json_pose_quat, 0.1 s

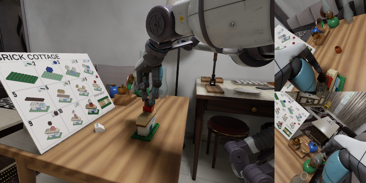R 579 -198 1095, 0 0 -100, 100 0 0, 119, tips 21 -14 152, 30 130 154, 6 130 155. L 679 258 878, 1 -1 -100, -54 84 -1, 18, tips 20 -30 153, 23 -81 155, 9 -55 78. Camera 673 792 1024, 8 -97 -23, -100 -8 1
{"right": {"position": [0.579, -0.198, 1.095], "rotation": [0.000, 0.707, 0.707, -0.001], "gripper": 0.119, "thumb": [0.021, -0.014, 0.152], "index": [0.030, 0.130, 0.154], "middle": [0.006, 0.130, 0.155]}, "left": {"position": [0.679, 0.258, 0.878], "rotation": [0.001, -0.280, 0.960, -0.006], "gripper": 0.018, "thumb": [0.020, -0.030, 0.153], "index": [0.023, -0.081, 0.155], "middle": [0.009, -0.055, 0.078]}}

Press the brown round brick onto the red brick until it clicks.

{"right": {"position": [0.579, -0.198, 1.094]}, "left": {"position": [0.688, 0.259, 0.895], "rotation": [0.006, -0.280, 0.960, -0.006], "gripper": 0.030, "thumb": [0.022, -0.022, 0.153], "index": [0.022, -0.092, 0.154], "middle": [0.009, -0.054, 0.087]}}
